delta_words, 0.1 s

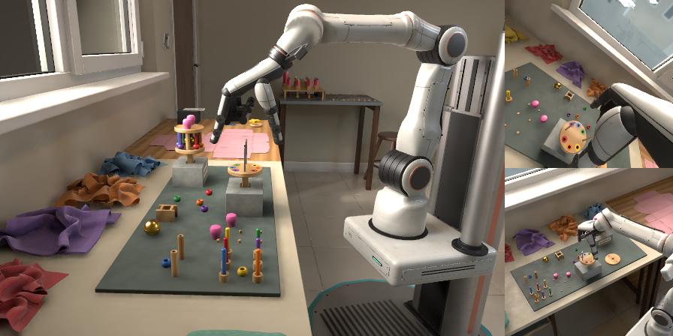R -15 213 931, -1 100 0, -100 -1 3, 96, tips 22 -15 175, 22 142 178, 9 62 105, -14 57 94, -30 55 84. Base. Camera 410, 0 30 95, 100 -1 0

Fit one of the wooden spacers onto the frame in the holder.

R left 8 up 17 near 16 cw 2 close 18t500516501i500492500m500500500r500500500l500500500 B500500500
